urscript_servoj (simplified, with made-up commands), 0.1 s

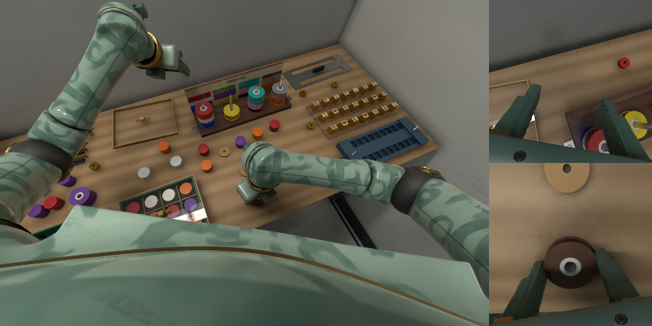R joints 51 15 -87 112 87 -119 -89, 285 -7 19, -1 1 -100, 65 -76 -1, 55. L joints 41 37 -27 107 66 -107 -114, 572 278 181, 57 -1 -82, 1 -100 1, 65. Torso joints 353. Base. Camera 122 9 568, 43 6 -90, 14 -99 0
right: servoj([0.8886, 0.2703, -1.5134, 1.9478, 1.5117, -2.0687, -1.5455])
right: rq_move(129)
left: servoj([0.7086, 0.6384, -0.4719, 1.8683, 1.1522, -1.8616, -1.9877])
left: rq_move(104)
set_torso([0.353])
set_base([0.000, 0.000, 0.0000])

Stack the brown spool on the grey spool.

right: servoj([0.8921, 0.2704, -1.5147, 1.9534, 1.5175, -2.0732, -1.5376])
right: rq_move(140)
set_base([0.000, 0.000, -0.0001])
